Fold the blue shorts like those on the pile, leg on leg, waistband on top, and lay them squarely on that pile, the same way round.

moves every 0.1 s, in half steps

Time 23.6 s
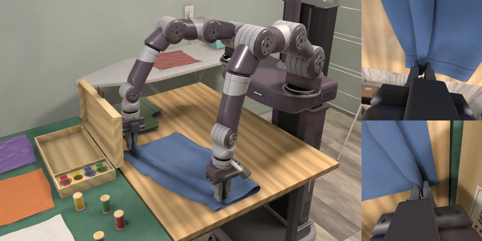C528 R437696557493600496414493450013e481587585 L517695477497600498587504550018e542575498

R498498500497500503515 L499498498500500500510
R498498500497500503500 L498498500
R498498500497500503513 L496498499498500500520
R496498499499500504500 L496498499
R496498499499500504510 L497498497500500500511
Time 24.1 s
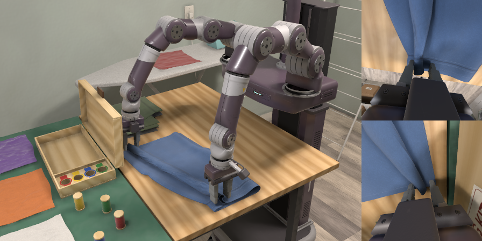C528 R436696556490599495414489450050e481587585 L515695476497600498587503550051e541576498

R498498500497500503500 L497498497
R498498500497500503505 L498498500500500500505
L500498500
R500496500500500502500 L500498500
hold
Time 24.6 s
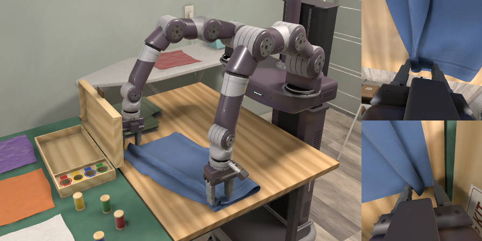C528 R435696556488599493414486450056e481586585 L515695475497600498587503550056e541576498

hold
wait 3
L500498500
R500500502500500502500
R498500500497500503500 L498500500500500502500
R498500500497500503500 L494500499497500503500
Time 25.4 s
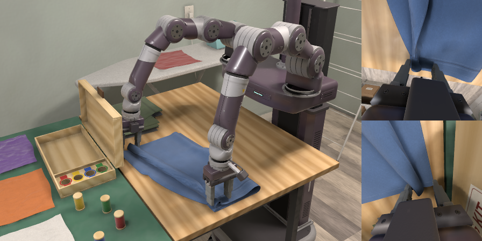C528 R435697556487599492415484451056e481586585 L514696475496600498587504550056e541576497

R496498499497500503497 L494500499497500505500
R494498499497500505500 L492500498497500505500
R495498497497500505500 L491500496497498505500
R495500497497500505500 L491500496497500505500
R493500496497500505495 L491498496496500507500
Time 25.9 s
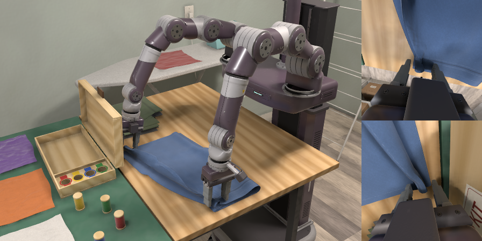C528 R433697555482598489415480451048e481586585 L512696473492600495586510550056e541577498

R495498497497500505500 L489498495496500507500
R495498497497500505500 L489498495497500505500
R495498497497500505500 L491498496497500505500
R493498496497500505500 L491498496
R493498496497500505496 L491498496497500505500
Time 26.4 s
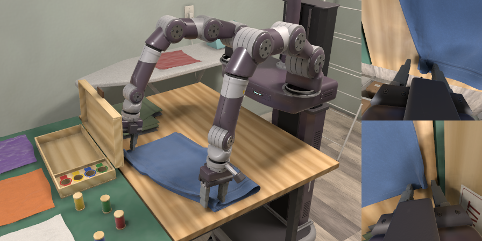C528 R431697553478597487416475452048e481587585 L509696472487599492586515550056e541577498

R495498497499500506500 L488498497497500505500
R495496497499500506500 L490496498497500505500
R495496497497500503500 L491496496
R495498497497500503500 L489496495499500504500
R495498497497500505500 L488496497499500504500
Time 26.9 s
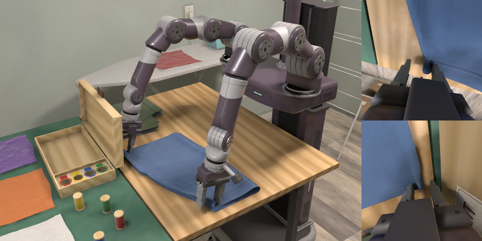C528 R429697552474595485418470452044e481587585 L505696471483598490585520549056e540578498

R495496497497500505497 L488496497497500505500
R495496497 L491496496497500505500
R495496497499500504500 L491496496497500503500
R495496497497500503500 L492496498499500504500
R497496497 L494498499
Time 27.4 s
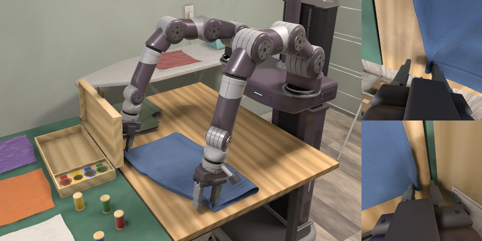C528 R427696551471594483418466453041e481587584 L502695469479597488584524549056e540578498

R498498500500500502500 L496498499
hold
hold
hold
hold
R503488503 L502490500
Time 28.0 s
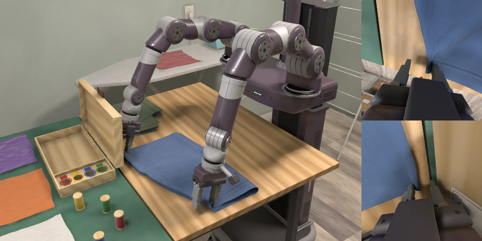C528 R427696551470594483419466453041e481587584 L502695469479597488584524549056e540578498

R507478504 L501482502
R509472504 L501476502
R509472504 L501476502
R509470504500502500500 L501474502498498500500
R511466505499504498500 L501472502500496500500
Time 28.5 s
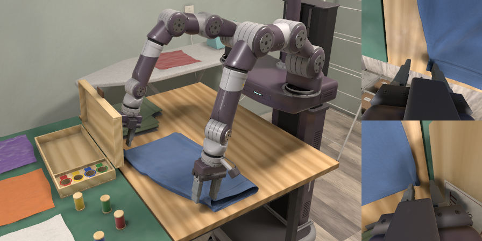C528 R429689551470594483418466454041e483581585 L502689470480597488584524550056e541574499

R513464507499510498500 L499470504502490500500
R515464508499514496503 L499468506502486500500
R518464509499518496500 L500468506502482499500
R520462509499520496504 L499468506502480499503
R523464508500522494500 L498468510504476499500
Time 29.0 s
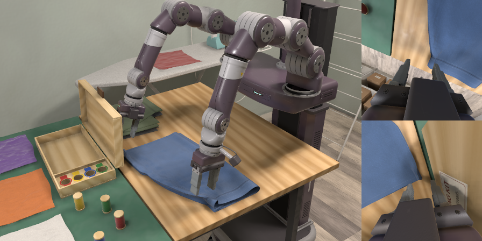C528 R433679553471595486411468467046e487572586 L501681471482597487575522563059e542568502

R525464508498526491500 L497468512504474499500
R526462511498528493500 L497468512504474499500
R530464512498528493504 L495468511505472497500
R532464512498528491500 L495468513505470497500
R534464511498530491500 L492468515504468499503
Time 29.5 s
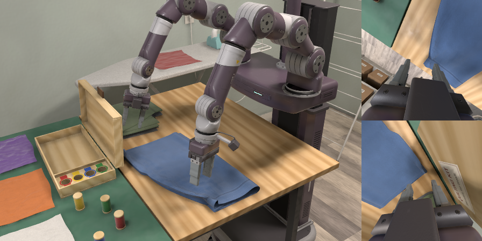C528 R440671555474596491404473489050e493563588 L500673473486598487558519579059e543562506

R536466511498532491500 L494472517504468499500
R538468512498534491505 L493472519505468497500
R540470512498534491500 L491472520507466498500
R542472513498534491503 L490476522506466500503
R545474511499534489500 L490478524506466500500
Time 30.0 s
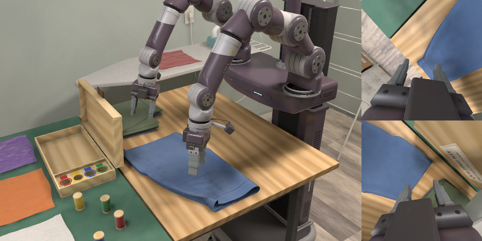C528 R451662558480598497405481523058e499554589 L497666479491599489528513595065e543559511

R547474512499534489503 L490478524505466497500
R548476512498534491500 L488478524505466497500
R550478513498534491500 L487480526506466500500
R550482513498532491500 L487482526506466500500
R548482512498532491504 L487482528504468499503
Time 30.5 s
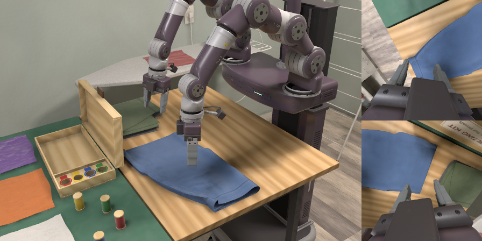C528 R464656561487599500416489552065e506548592 L494661485496600492497508600065e541557515

R549484510496532491500 L487484528505470497500
R551486511496530491503 L487486528505470497500
R549488510498530491500 L487490526504470499500
R547488510498528491500 L487490526504472499500
R545490509498526491500 L487490526506474500500
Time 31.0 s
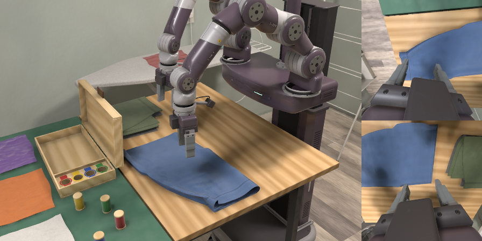C528 R476653564494600501433496574068e513542594 L490658492500600496470504595068e539557518

R545492511500524494503 L487492526504476499503
R541492510500522494500 L490494524504478499500
R539494508498520493500 L490494522504480501500
R535496507497518495500 L491494518502482500500
R530496505499514496500 L492494516502484499500
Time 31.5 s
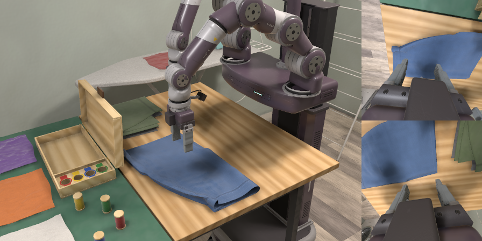C528 R486652566499600500448499586071e517539597 L487656498501600499452501588071e538557520

R517496504500508498500
L499498504
hold
hold
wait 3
R510508492e498504500 L494506509e487502501
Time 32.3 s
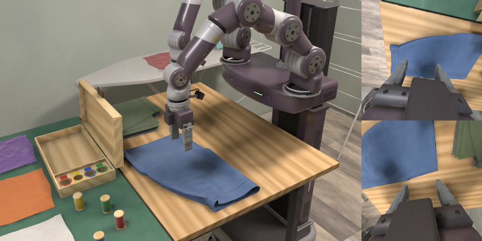C528 R488651566499600500450499587071e518539597 L486656499501600500450500587071e537558520

R518518484e493508478 L485516517e487504501
R524526477 L478524521
R527530474 L474526522
R530534472499500498500 L473530524
R530536472 L473532526500500502500
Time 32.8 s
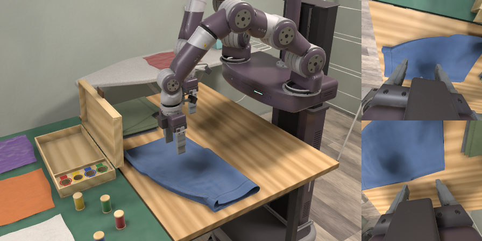C528 R494659560500600501450499587071e518542590 L480663504501600500450501587071e531563522

R530538471 L472536528
R532542471 L470538528
R530546471 L471540526
R527546474 L473540524
R527546476 L475540525500500502500
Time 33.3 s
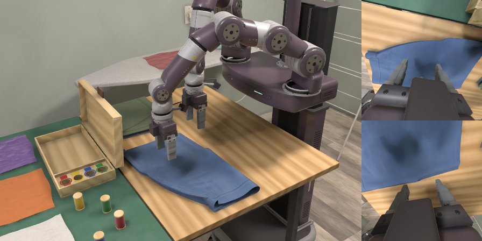C528 R501671552500600501450500587071e518550579 L472674511501600500450501587071e524573525

R526546478 L478542523
R522546479 L481542520
R519548482 L483542518
R517546484 L486540515
R514542487 L488538514
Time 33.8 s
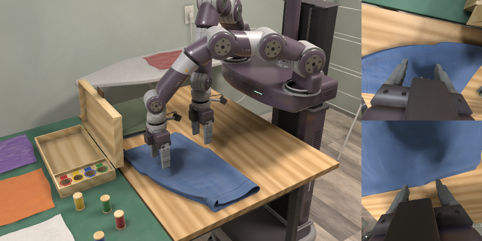C528 R506684546500600501450500587071e518561569 L466685516501600500450501587071e519585528

R513540491 L491536510
R510538492 L494534509500500502500
R508536494 L496532507
R505532495 L497528505
R503526497 L497524503
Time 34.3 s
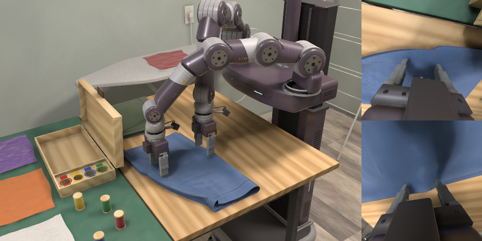C528 R508694544500600500450500587071e518570564 L464695518500600500450500587071e517594529

R502522500 L499518504
R502512500 L501510502
hold
hold
hold
L501500502
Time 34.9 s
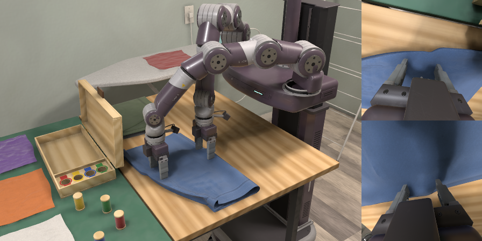C528 R509697544500600500450500587071e517573562 L464698518500600500450500587071e517596529

R501502502 L501502502
R501504502 L502504500
R502504500 L502506500
R502504500 L502506500
R502504500 L501506502
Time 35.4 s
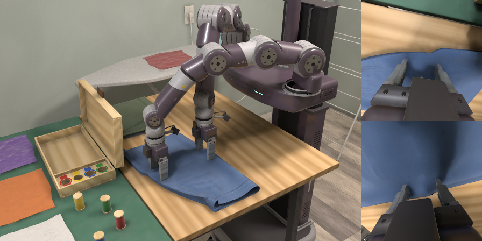C528 R509699544500600500450500587071e517574562 L464699518500600500450500587071e516597529

R501504502 L502506500
R501506502 L502504500
R500506502
R500504500
R500504500
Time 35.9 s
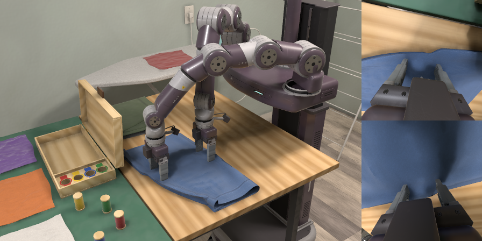C528 R509700544500600500450500587071e517575561 L464699518500600500450500587071e516598529

R500504500
R500504500 L502506500
R502504500
L502504500
hold
R500504500
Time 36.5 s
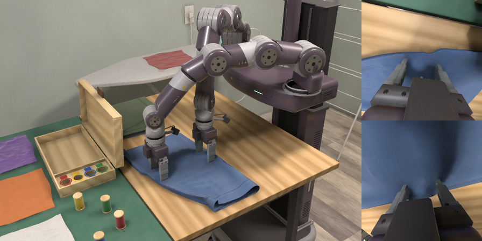C528 R509701544500600500450500587071e517576561 L464699518500600500450500587071e516598529

hold
hold
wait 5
R500504500498500500495 L502506500500500500494
hold
R501504502500500500500 L502504500500500500490
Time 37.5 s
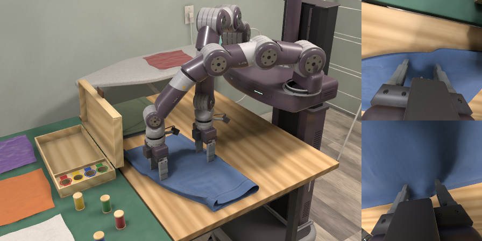C528 R509701544501600499450501587066e516576561 L464699518499600500450500587058e516598529

hold
R501504502500500500495 L504506501500500500504
hold
L502504500
hold
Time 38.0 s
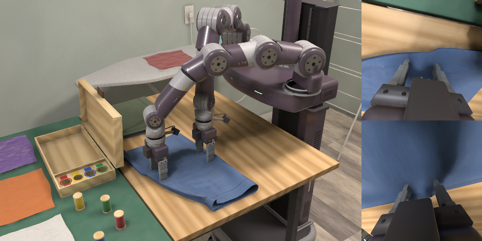C528 R509701544501600500450501587062e516576561 L464699518499600500450500587062e516598529

R501504502500500500494 L503504503500500500494
hold
L502506500
hold
R502504500500500500495 L504504501500500500495
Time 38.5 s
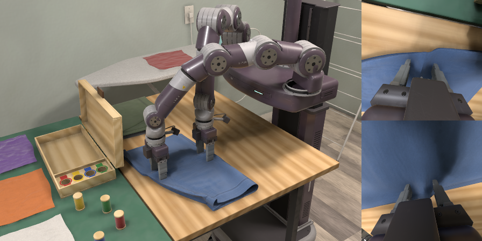C528 R509701544500600499450501587056e516576561 L464699518499600500450500587056e516598529

hold
hold
L502506500
R500504502500500500495 L502506500500500498494
hold
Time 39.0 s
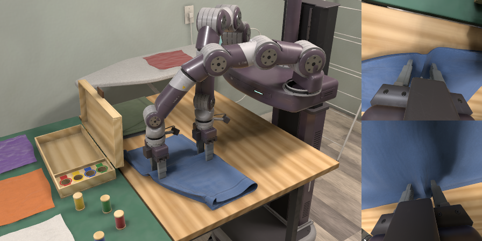C528 R509701544500600500450501587047e516576561 L464699518499600500450500587047e516598529

hold
hold
R502504500500498500495 L504504501500500500495
hold
R501504502500500500500 L501506502
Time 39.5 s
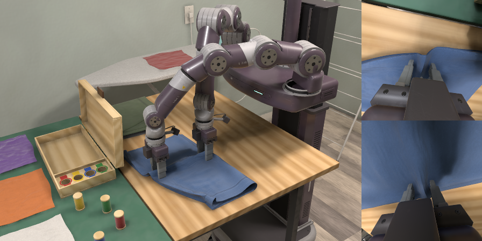C528 R509701544501600500450501586043e517576561 L464699518499600500450500587042e516598529

hold
R501504502500500500494 L504504501500500500495
hold
hold
hold
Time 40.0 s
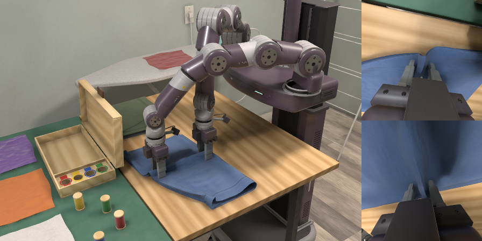C528 R509701544501600499450501586037e516576561 L464699518499600500450500587038e516598529

R501504502500500500495 L502506500500500500494
hold
hold
hold
R501506502502500500494 L501504502500498500495
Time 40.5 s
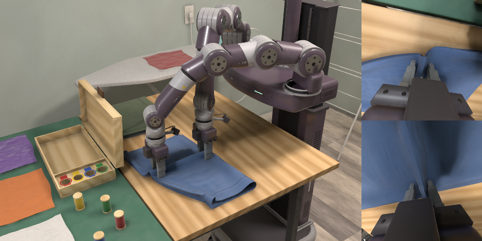C528 R509701544500600499450501586028e516576561 L464699518499600500450500587029e516598529

hold
R501504502500500500500
L504506501
R501504502500500500495 L504506501500500500494
hold
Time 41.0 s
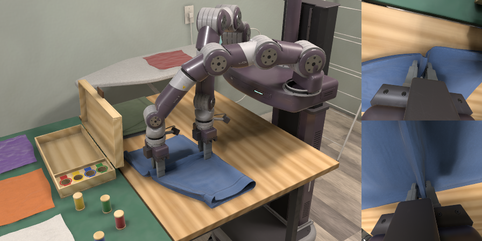C528 R509701544500600499450501586024e517576561 L464699518499600500450500586023e517597529

L501506502
hold
R501506502500500500493 L501504502500500498494
hold
R501504504
hold
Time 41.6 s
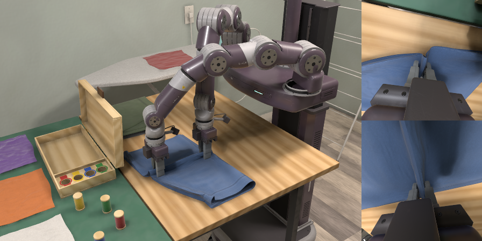C528 R509701544500600499450501586019e517576561 L464699518500600500450500586019e516598529

R501506502502500500494 L502506500500500500494
hold
R501504502
hold
R501504502500500500493 L504504501500502500494
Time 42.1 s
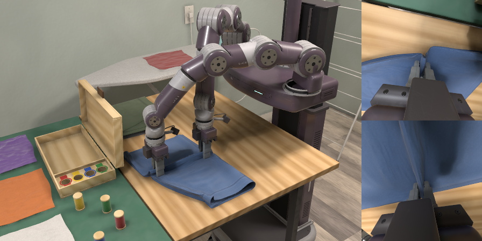C528 R509701544500600500450500586015e517576561 L464699518500600500450500586015e516598529

hold
R502506500 L502506500
hold
R502504500500500500496 L502506500500500500494
hold
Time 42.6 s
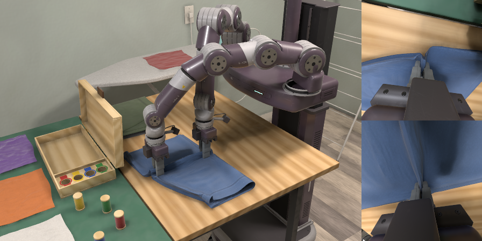C528 R509701544500600500449500586009e517576561 L464699518500600499450500587011e516598529

L502506500500500500495
L502504500502500500495
L502506500502500500495
hold
hold
L502504500
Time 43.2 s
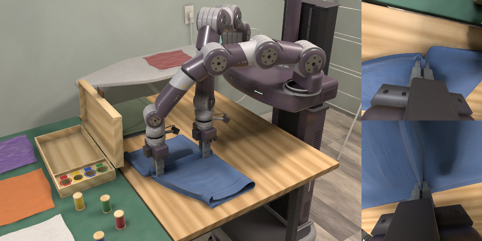C528 R509701544500600500449500586009e517576561 L464699518500600500450500587010e517597529

hold
hold
hold
R502496500 L501498502
R502486500 L501488502
R501476502 L502478500
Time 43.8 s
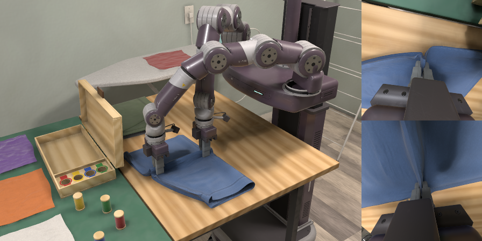C528 R508699544500600500450500586008e517574562 L464697518500600500450500587009e517596529

R503470503 L502470500
R503464503 L501464502
R503462503 L501460502
R503460503 L500458502
R502458500 L500456502
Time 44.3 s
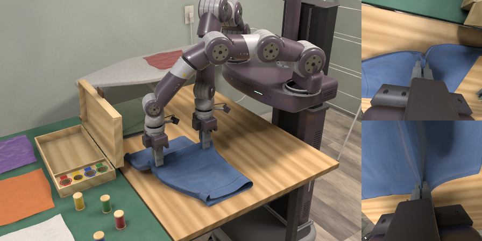C528 R509689544500600500450500586008e519566565 L464687518500600500450500587009e518588529

R502456500 L501456502
R503454503 L502454500
R503454503 L502454500
R503456503 L501454502
R505456503 L503454503
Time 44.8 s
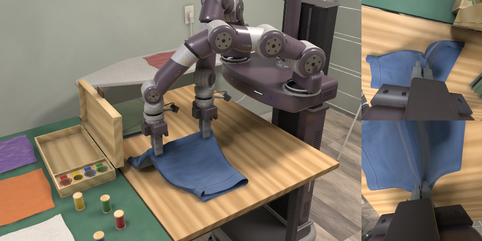C528 R509678544500600500450500586008e521557571 L465677519500600500450500587009e520580530

R505456503500502500500 L501454502
R503456503 L501456502
R503458503 L503458503
R503462503 L504460501
R505464503 L502462500
